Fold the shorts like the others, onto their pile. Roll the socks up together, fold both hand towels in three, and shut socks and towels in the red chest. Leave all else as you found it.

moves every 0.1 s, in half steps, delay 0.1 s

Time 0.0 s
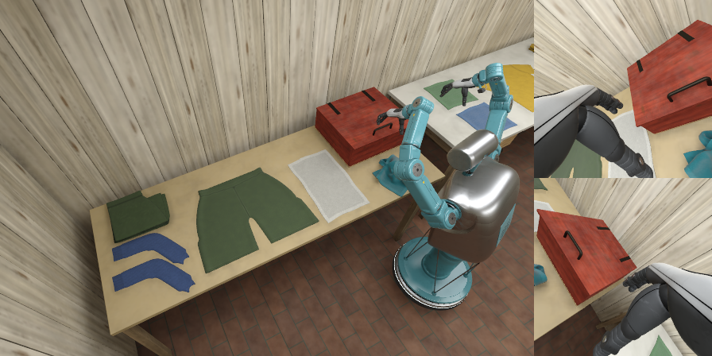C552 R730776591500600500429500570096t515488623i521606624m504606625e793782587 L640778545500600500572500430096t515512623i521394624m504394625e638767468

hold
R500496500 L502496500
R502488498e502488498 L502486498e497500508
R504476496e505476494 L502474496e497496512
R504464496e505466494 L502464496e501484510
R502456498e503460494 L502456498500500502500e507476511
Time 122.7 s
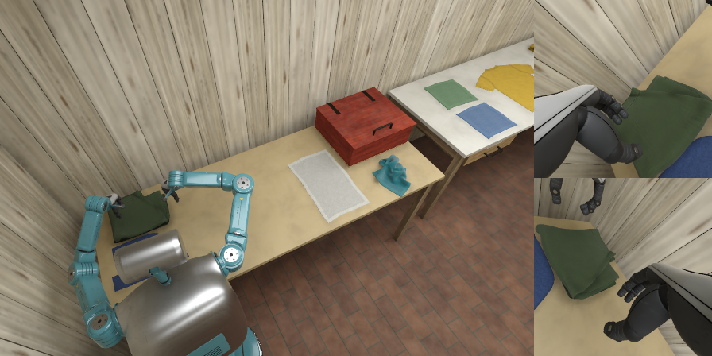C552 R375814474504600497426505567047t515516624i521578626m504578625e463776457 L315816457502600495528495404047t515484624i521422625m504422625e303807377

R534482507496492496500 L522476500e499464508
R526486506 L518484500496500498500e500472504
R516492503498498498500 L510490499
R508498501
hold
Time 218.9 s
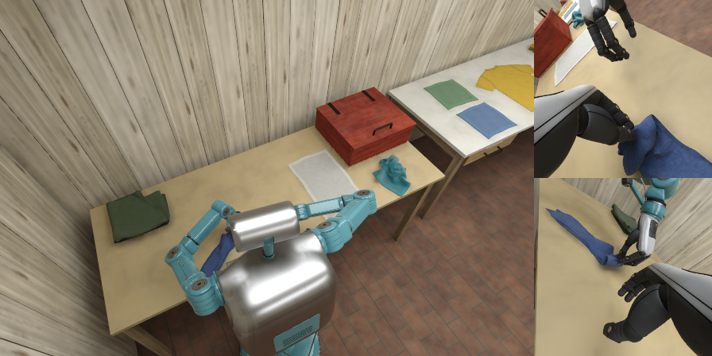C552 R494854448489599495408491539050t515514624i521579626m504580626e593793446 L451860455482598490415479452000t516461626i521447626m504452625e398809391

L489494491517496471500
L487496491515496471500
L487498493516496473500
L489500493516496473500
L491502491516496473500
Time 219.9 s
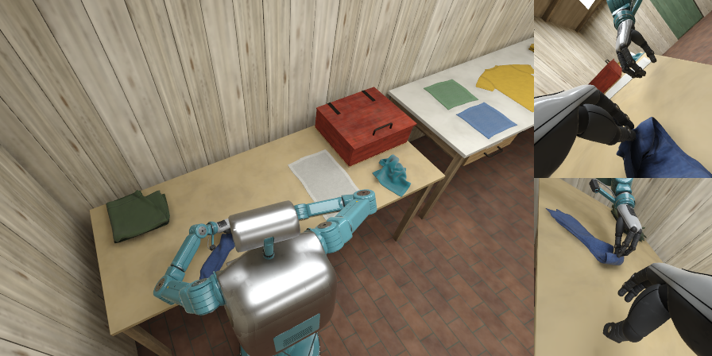C552 R494854448489599495408491539050t515514624i521579626m504580626e593793446 L446858451533592523424540449000t516461626i521447626m504452625e388822364

L491504493518496474500
L491504491518496474500
L493506491518496476500
L493508493518496478500
L493508493516496479500
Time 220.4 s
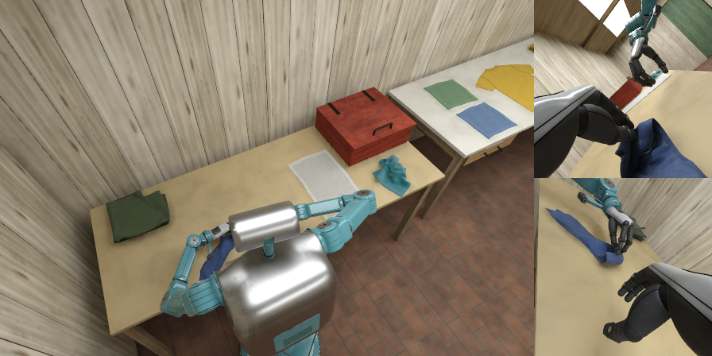C552 R494854448489599495408491539050t515514624i521579626m504580626e593793446 L445859450551578537437563454000t516461626i521447626m504452625e394830354

L494506495514498483500
L496506496511498487500
L496504498507498491500
hold
L500500500502500498500
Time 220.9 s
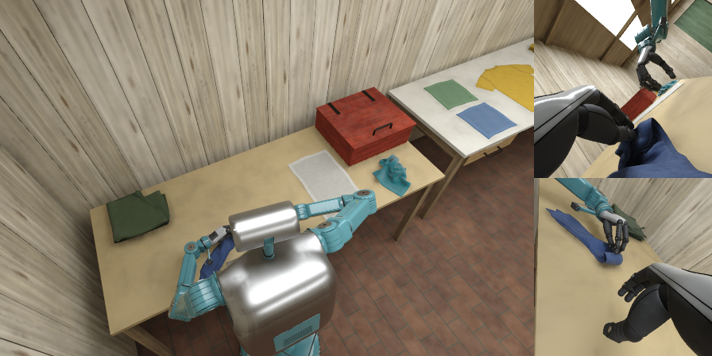C552 R494854448489599495408491539050t515514624i521579626m504580626e593793446 L444860449560565547449576460000t516461626i521447626m504452625e401835351

hold
hold
L494502495
L491504493498498502500
L487504489498496502500e489496487
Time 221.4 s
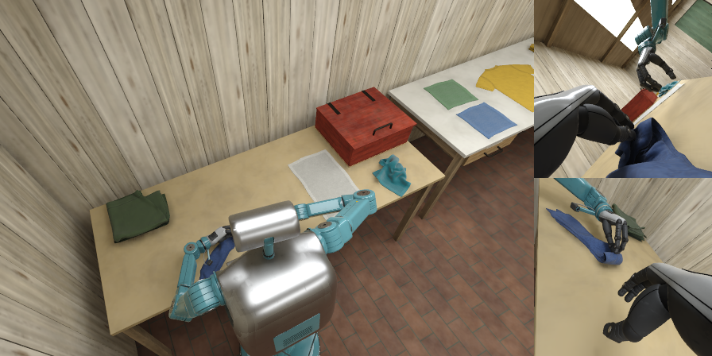C552 R494854448489599495408491539050t515514624i521579626m504580626e593793446 L443860449561564547449577461000t516461626i521447626m504452625e401835350

L487506487500496500500e489496483
L485506487500496500500e495500484
L485508489500494500500e499502484
L487510489500494500500
L489514487500494500500
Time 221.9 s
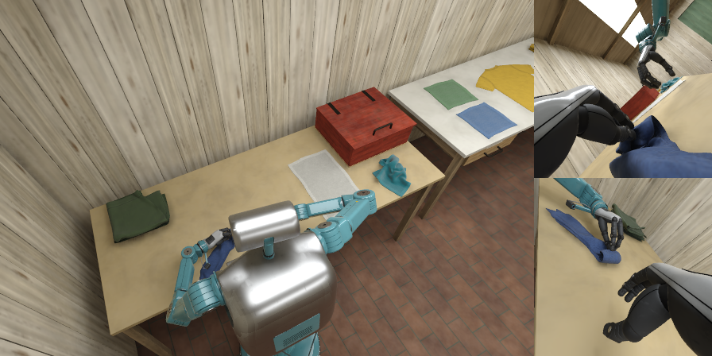C552 R494854448489599495408491539050t515514624i521579626m504580626e593793446 L439862446558565549450576458000t516461626i521447626m504452625e399835346

L489514489500494500500
L491516491500494500500
L494516495500496500500
L498514498
L500510498500498500500
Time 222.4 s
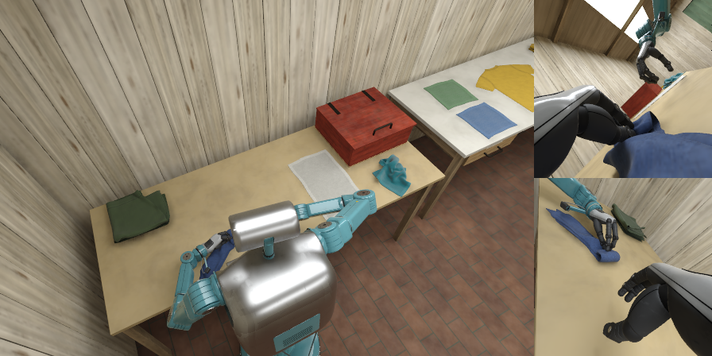C552 R494854448489599495408491539050t515514624i521579626m504580626e593793446 L437866443556565552453576456000t516461626i521447626m504452625e401836342

hold
hold
hold
L500498502
L502496504t503467484i498520490m501506495
L504496504t500490494i499502497m500493499
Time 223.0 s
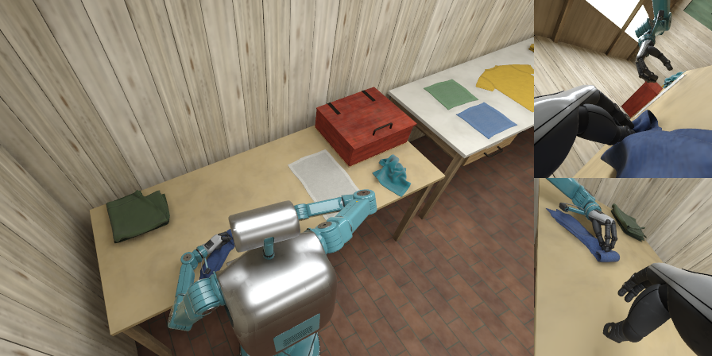C552 R494854448489599495408491539050t515514624i521579626m504580626e593793446 L437867443555565552453576456000t516461626i521447626m504452625e401836342

L504494504t499509498i500489499m500484500
L504494504t499513499i500487499m499484501
L502494502t500515500i500487500m499487501
L493490491t500507501i500495501m500496501
L482486482t500501500
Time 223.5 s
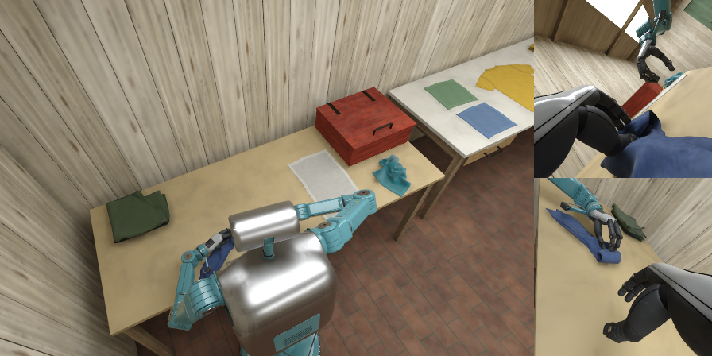C552 R494854448489599495408491539050t515514624i521579626m504580626e593793446 L438865444555565552453576456022t515471624i521434625m504434625e401836342

L485478485493500507500i500502500
L494470495485500515500t500499500m500501500
L502466502480500520500
L504466502480500522500
L504472502480500522500e438446523
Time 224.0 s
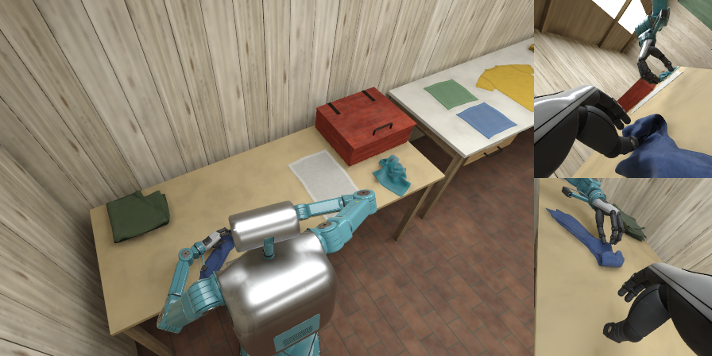C552 R494854448489599495408491539050t515514624i521579626m504580626e593793446 L435859442549574546446567449023t515472624i521434625m504434625e391830340

L504480502478500520500
L504486504478500520500
L506490505478500522500
L507492507478500522500
L507490509478500522500
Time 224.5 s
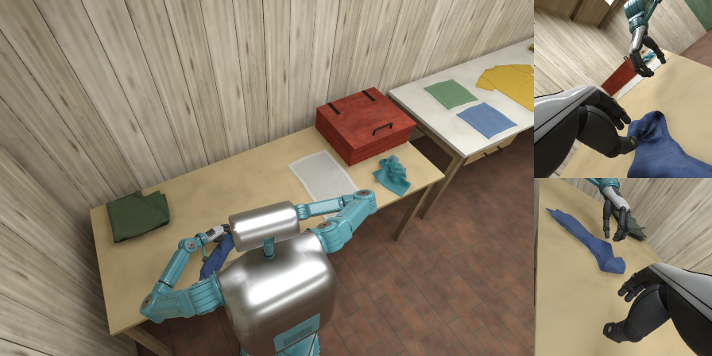C552 R494854448489599495408491539050t515514624i521579626m504580626e593793446 L435855442531590530434543438023t515472624i521434625m504434625e379818348

L509492511478500522500
L511494511478500522500
L513494511478500522500
L513494513478500522500
L513496513478500520500
